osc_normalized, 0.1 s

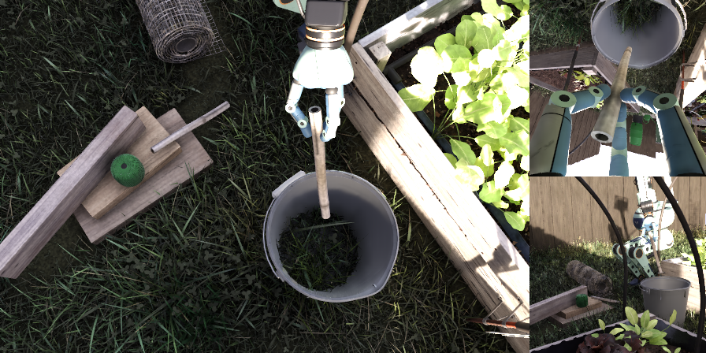R 348 511 489, 33 56 -76, -73 66 18, 14, tips 0 -19 146, 9 7 144, -11 10 145. Camera 591 717 1222, -16 -24 -96, -85 53 0

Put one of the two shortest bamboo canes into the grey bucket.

[0.050, 0.093, -0.116, -0.038, 0.044, 0.007, 1.00, 0.000, 0.000, 0.000, 0.000, 0.000, 0.000, 0.007, -0.003, -0.004]
